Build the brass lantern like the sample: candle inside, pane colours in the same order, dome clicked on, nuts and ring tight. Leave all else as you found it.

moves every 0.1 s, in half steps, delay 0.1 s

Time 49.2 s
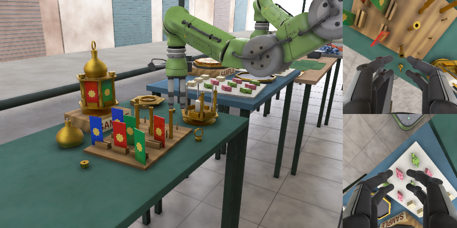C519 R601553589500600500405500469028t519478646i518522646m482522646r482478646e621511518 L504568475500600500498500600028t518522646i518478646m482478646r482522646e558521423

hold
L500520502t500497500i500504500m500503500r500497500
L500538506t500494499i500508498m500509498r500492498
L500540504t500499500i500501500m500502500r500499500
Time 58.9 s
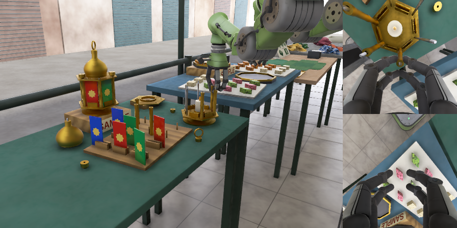C519 R601553589500600500405500469028t519478646i518522646m482522646r482478646e621511518 L546572538500600500465499594007t518512646i518489647m482495645r482505645e562518462

L500500496t500501500i500499500m500499500r500501500
L500500496t500501499i500499499m500499499r500501499
L500502496t500502499i500498499m500498499r500502499
L500500498t500509499i500491499m500488500r500512500
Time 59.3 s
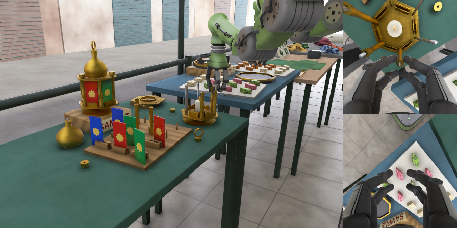C519 R601553589500600500405500469028t519478646i518522646m482522646r482478646e621511518 L546572537500600501465499594012t518515646i518486647m482492645r482507645e562518462

L500496498t500509500i500491500m500487501r500513501
Lt500506501i500494501r500512502
L502490496t500501501i500498500m500494501
L502472496
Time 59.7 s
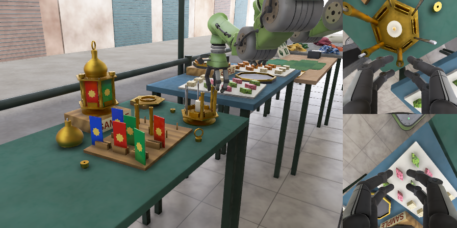C519 R601553589500600500405500469028t519478646i518522646m482522646r482478646e621511518 L546572538500600501465499594029t518523646i518478647m482480646r482520646e562518462

L500450498t500499500
L492430496498496500500r500501500
L478422490498492500500m500499500
L448442482500488500500
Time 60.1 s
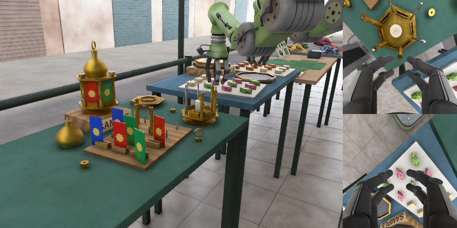C519 R601553589500600500405500469028t519478646i518522646m482522646r482478646e621511518 L545560537500600500463500593028t518522647i518478646m482479646r482522647e561515463

L420472472500484500500
L404492466498480500500
L402500464498480500500
L402502466500480500500
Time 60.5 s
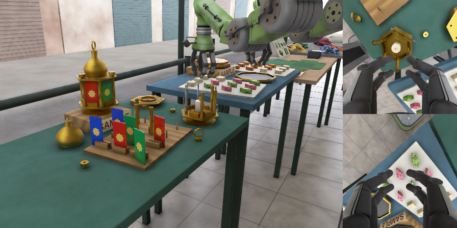C519 R601553589500600500405500469028t519478646i518522646m482522646r482478646e621511518 L528555532500600500452500588028t518522646i518478646m482478647r482522647e555512462

L404504466500480500500
L404504466500480502500
L404504466500480502500
L402506466500480502500
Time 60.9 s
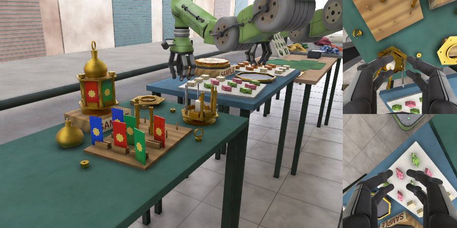C519 R601553589500600500405500469028t519478646i518522646m482522646r482478646e621511518 L507556525500600500440500580028t518522646i518478646m482478647r482522647e545511460

L402508464500482500500
L404510464500482500500
L408510468502480502500
L416510470502482502500
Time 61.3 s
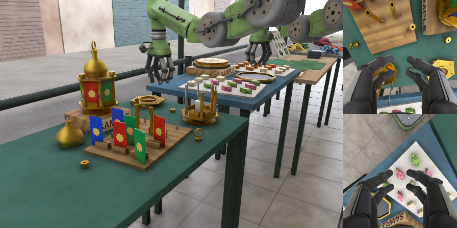C519 R601553589500600500405500469028t519478646i518522646m482522646r482478646e621511518 L486558518501600499429501571028t518522646i518478646m482478647r482522647e535509458

L428512472500486502500
L446522478500490502500
L466530486500494502500
L482530492
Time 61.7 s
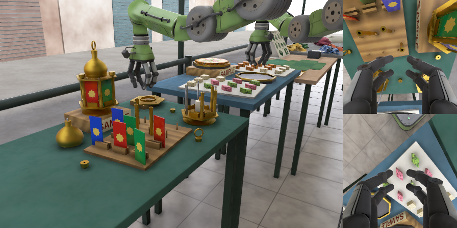C519 R601553589500600500405500469028t519478646i518522646m482522646r482478646e621511518 L472563513500600499423501563028t518522646i518478646m482478647r482522647e526505458

L492524494
L498514496
L502508496
hold
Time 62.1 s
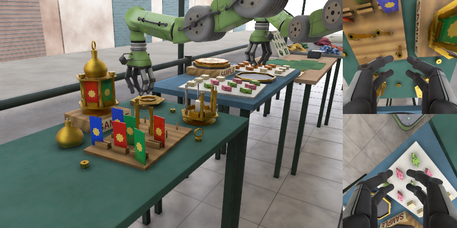C519 R601553589500600500405500469028t519478646i518522646m482522646r482478646e621511518 L470567513500600499422500563028t518522646i518478646m482478647r482522647e524505458

hold
hold
L502520496t500499500m500501500r500499500e498516500
L502538494t500494498i500509498m500509497r500490497
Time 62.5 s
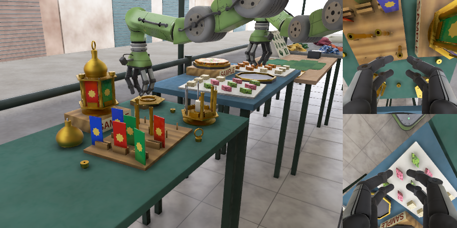C519 R601553589500600500405500469028t519478646i518522646m482522646r482478646e621511518 L470568513499600500422500563028t518522646i518478646m482478647r482522647e525505458

L502542494t500498500i500501500m500502500r500497500
L498528496t500496499i500505499m500506499r500494498
L502524496t500488496i500516494m500517494r500484494
L502512496t500499500i500502500m500502500r500498500
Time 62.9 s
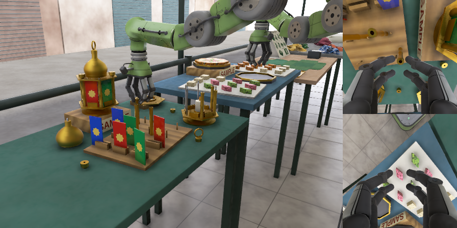C519 R601553589500600500405500469028t519478646i518522646m482522646r482478646e621512518 L470576512500600499422500563019t518518646i518483645m482483645r482516645e525508458

L502506496t500492498i500512496m500511496r500489496
Lt500505503i500493503m500490504r500510504
Lt500505502i500492503r500509503
Lt500506502i500490503
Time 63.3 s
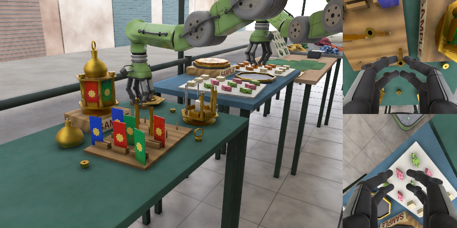C519 R601553589500600500405500469028t519478646i518522646m482522646r482478646e621512518 L470577512500600499422500563013t518516646i518486645m482489644r482511644e525508458

L500498498t500502500i500496501
Li500501500
Lt500499500m500499500
hold
hold
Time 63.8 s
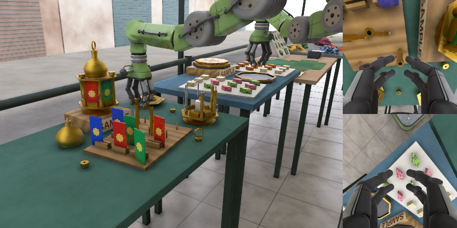C519 R601553589500600500405500469028t519478646i518522646m482522646r482478646e621512518 L470578512500600499422500563021t518519647i518481647m482482647r482518646e525508458

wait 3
L502498498t500494500i500505500m500505500r500495500
L504498498
Lt500494500i500506500m500505500r500495500
Lt500494500i500506500m500505500r500495500
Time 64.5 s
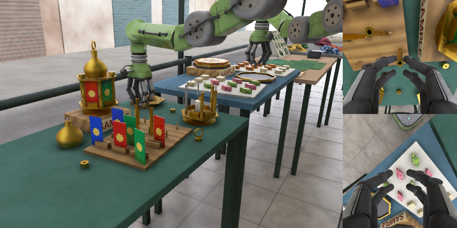C519 R601553589500600500405500469028t519478646i518522646m482522646r482478646e621512518 L470578513500600499422500563012t518514647i518485647m482486647r482514647e525508458

Lt500499499i500501499m500505500r500495500
Lt500500499m500505500r500495500
Lm500505500r500495500
Lm500505500r500495500
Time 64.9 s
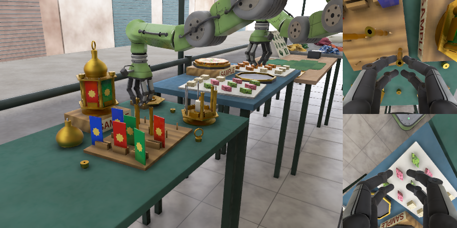C519 R601553589500600500405500469028t519478646i518522646m482522646r482478646e621512518 L470578513500600499422500563012t518514647i518486647m482491647r482509647e525508458

Lt500497499i500503499m500502499r500498499
Lt500494498i500508498m500506497r500494497
Lt500491496i500513495m500510494r500490494
hold
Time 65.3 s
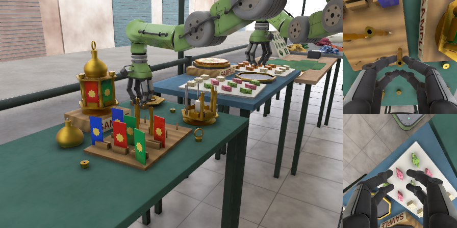C519 R601553589500600500405500469028t519478646i518522646m482522646r482478646e621512518 L470578513500600499422500563010t518512647i518487647m482494646r482506646e525508458

Lm500510495r500490495
Lt500492497
hold
hold
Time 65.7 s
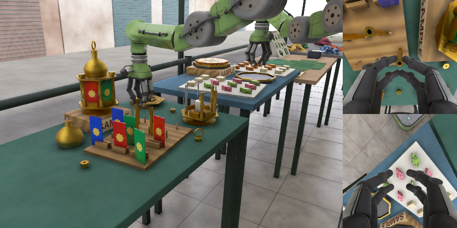C519 R601553589500600500405500469028t519478646i518522646m482522646r482478646e621512518 L470578513500600500422500563009t518512646i518487646m482494645r482506645e525508458

hold
L502498498
hold
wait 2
L502476496t500486494i500520491m500518491r500482491
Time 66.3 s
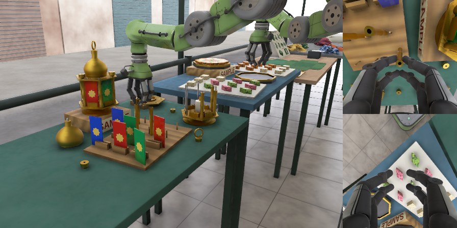C519 R601553589500600500405500469028t519478646i518522646m482522646r482478646e621512518 L470578513500600499422500563009t518512646i518487646m482494645r482506645e525508458

L502452496t500478489i500531483m500528483r500472483
L500428498502496500500t500476487i500534480m500531480r500469480
L500414498500492500500
L500402498500488498500
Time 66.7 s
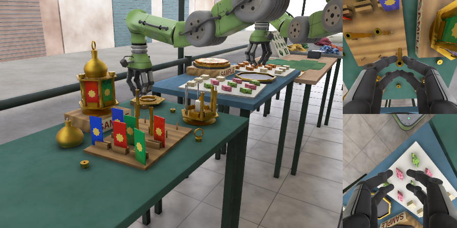C519 R601553589500600500405500469028t519478646i518522646m482522646r482478646e621512518 L470567513499600500421499562007t518511646i518488646m482495645r482505645e525508457

L504398500500484498500i500534480
L522408512500482500500
L546424526498480500500
L568446538498480498500
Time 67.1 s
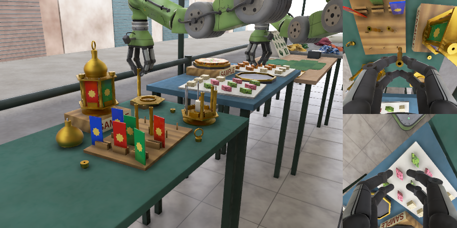C519 R601553589500600500405500469028t519478646i518522646m482522646r482478646e621512518 L473548515499600501415499552007t518511646i518488646m482495645r482505645e525502459

L584466546500482498500
L590478550500482498500
L590478550500480498500
L590482548500480498500
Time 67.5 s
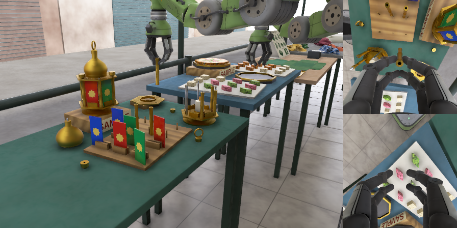C519 R601553589500600500405500469028t519478646i518522646m482522646r482478646e621512518 L490540525500600500408500539007t518511646i518488646m482495645r482505645e532501464

L590486548500482500500
L588488548500482500500e540488530
L586492546500482498500e538488530
L580496542500484498500e534492526
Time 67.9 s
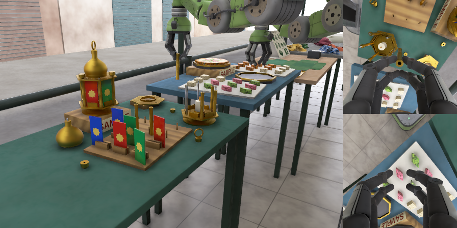C519 R601552589500600500405500469028t519478646i518522646m482522646r482478646e621512518 L509538537500600500403500526007t518511646i518488646m482495645r482505645e541500470

L572498538500486500500
L560498532500490500500
L548504524
L534506514502498500500
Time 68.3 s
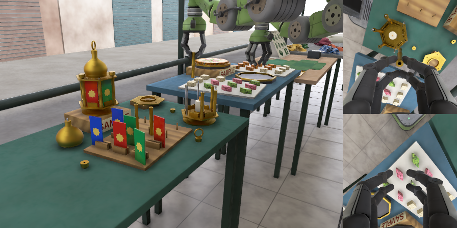C519 R601553589500600500405500469028t519478646i518522646m482522646r482478646e621512518 L523538545500600500401500517007t518511646i518488646m482495645r482505645e548498475

L526506508
L516504504
L508502502
L504500498500500498500
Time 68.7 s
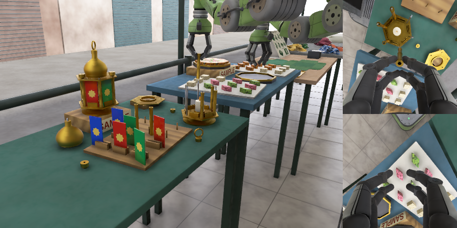C519 R601553589500600500405500469028t519478646i518522646m482522646r482478646e621512518 L528540548500600500401500517007t518511646i518488646m482495645r482505645e551499476

hold
hold
hold
hold
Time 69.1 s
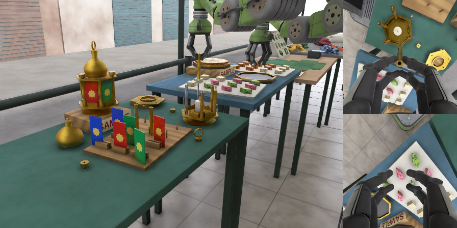C519 R601553589500600500405500469028t519478646i518522646m482522646r482478646e621512518 L528540548501600500401500516007t518511646i518488646m482495645r482505645e551499477

hold
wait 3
L500500496
L500502496
L500506496
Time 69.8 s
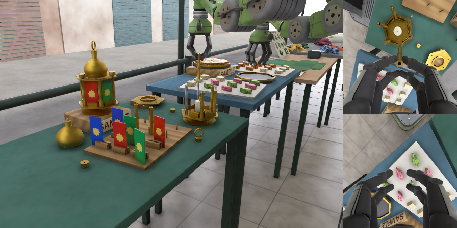C519 R601553589500600500405500469028t519478646i518522646m482522646r482478646e621512518 L528540548501600500401501517007t518511646i518488646m482495645r482505645e551499477

L500508496
L500510496
L500508498
L502508496
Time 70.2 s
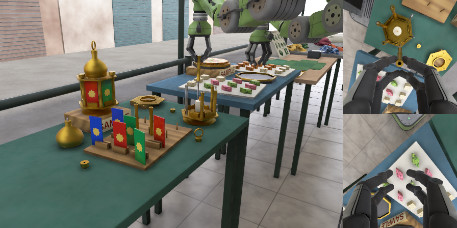C519 R601553589500600500405500469028t519478646i518522646m482522646r482478646e621512518 L528542548500600500401500517007t518511646i518488646m482495645r482505645e551500476

L502504496
hold
L500498496
L500498496
